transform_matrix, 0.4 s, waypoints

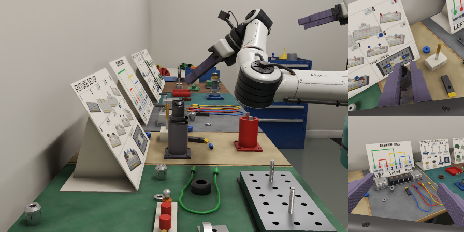R 320 -356 422, 96 0 -29, -3 -100 -8, 128. L 576 157 244, 77 2 -64, 2 -100 0, 17. Base. Camera 129 1167 380, 43 -87 -22, -89 -45 1
right matrix: 0.290 -0.030 0.957 0.320 -0.089 -0.996 -0.004 -0.356 0.953 -0.084 -0.291 0.422; gripper: 0.128
left matrix: 0.640 0.022 0.768 0.576 0.016 -1.000 0.016 0.157 0.768 0.002 -0.640 0.244; gripper: 0.017
base: 0.000 0.000 0.000

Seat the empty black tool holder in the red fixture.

right matrix: 0.289 -0.030 0.957 0.320 -0.089 -0.996 -0.004 -0.356 0.953 -0.084 -0.291 0.423
left matrix: 0.635 0.104 0.766 0.567 0.069 -0.995 0.078 0.170 0.770 0.003 -0.639 0.203; gripper: 0.071
